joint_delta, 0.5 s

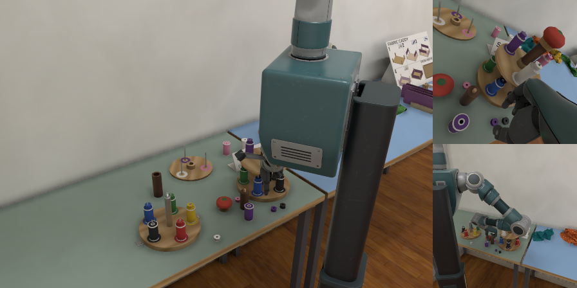R joints -31 47 -36 139 -19 -106 121, 189 -243 114, 0 1 -100, 35 -94 -1, 19, tips 15 23 124, 16 71 125, 6 44 74, -10 41 66, -22 39 60. Torso joints 869. Base. Camera -110 793 885, 36 -79 -50, -91 -41 -1

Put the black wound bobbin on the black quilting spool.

R364572567422515642641500t500500500i500500500m500499500r500500500l501500499 T499 B500500500
